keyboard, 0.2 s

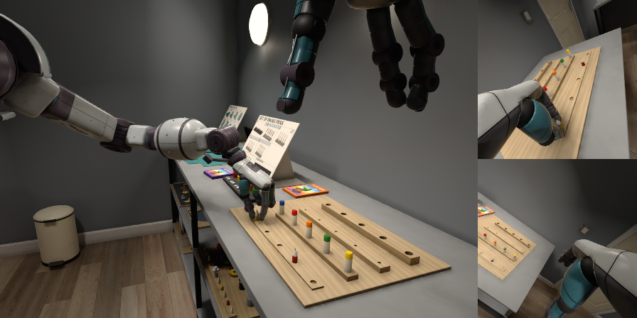R 115 9 314, 0 100 0, 93 0 37, 119, tips 21 -14 152, 30 130 154, 6 130 155. L 51 380 861, 3 100 -1, -89 3 45, 1, tips 22 -42 153, 25 -71 155, 9 -55 93. Base. Camera 415, 0 23 97, 100 2 0

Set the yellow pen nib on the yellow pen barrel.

L> x1 thumb 0 -5 -2 index 0 5 -3 middle 0 1 -3
